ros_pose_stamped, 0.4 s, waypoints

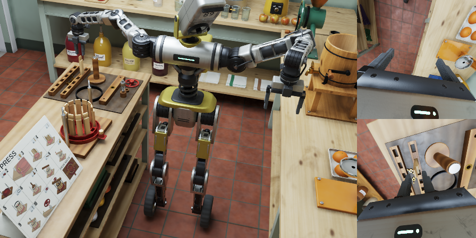R -254 -686 177, 0 0 -100, 6 100 0, 28. L 366 424 427, 0 0 -100, 0 100 0, 110. Base. Camera 1664 251 1273, -79 -14 -60, -21 98 5
right_pose: {position: {x: -0.2542, y: -0.6858, z: 0.1774}, orientation: {x: 0.030, y: 1.000, z: 0.001, w: 0.000}}
right_gripper: {position: 0.0281}
left_pose: {position: {x: 0.3665, y: 0.4235, z: 0.4266}, orientation: {x: 0.000, y: -1.000, z: 0.000, w: 0.000}}
left_gripper: {position: 0.1100}
base: {forward: 0.0000, left: 0.0000, turn_left: 0.000}

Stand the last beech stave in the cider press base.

right_pose: {position: {x: -0.2534, y: -0.6861, z: 0.1106}, orientation: {x: 0.030, y: 1.000, z: -0.003, w: -0.002}}
left_pose: {position: {x: 0.3664, y: 0.4236, z: 0.4266}, orientation: {x: 0.000, y: -1.000, z: 0.000, w: 0.000}}
base: {forward: -0.0002, left: 0.0000, turn_left: 0.000}
